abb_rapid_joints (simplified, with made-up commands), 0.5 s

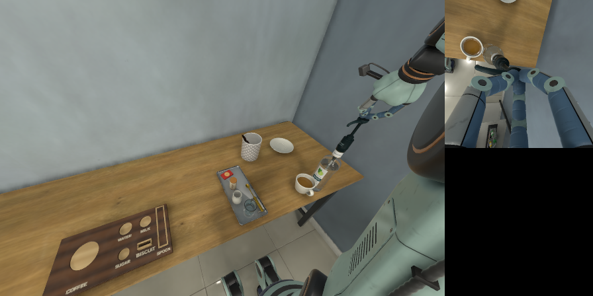R joints 64 -1 88 19 64 39, 280 -412 419, 30 -30 -90, -29 -93 21, 0, tips 0 -7 147, 7 4 147, -6 4 147. Torso joints 158. Base. Head -22 43. Camera 58 179 664, 68 -27 -68, -37 -93 0
MoveAbsJ [64.4,-1.3,88.2,19.2,64.3,38.6], v10, fine, tool0;
g_MoveTo 0.0;
Set_thumb [0.0,-7.1,146.6];
Set_index [6.7,3.8,147.2];
Set_middle [-5.8,3.9,147.3];
Set_torso [157.8];
Set_base [0.0,0.0,0.0];
Set_head [-21.8,42.9];

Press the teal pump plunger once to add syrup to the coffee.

MoveAbsJ [63.5,-1.3,94.0,19.8,58.7,37.4], v80, fine, tool0;
g_MoveTo 45.9;
Set_thumb [0.0,22.9,124.2];
Set_index [-30.7,-17.4,109.5];
Set_middle [31.0,-18.2,109.3];
Set_base [-0.1,0.0,0.0];
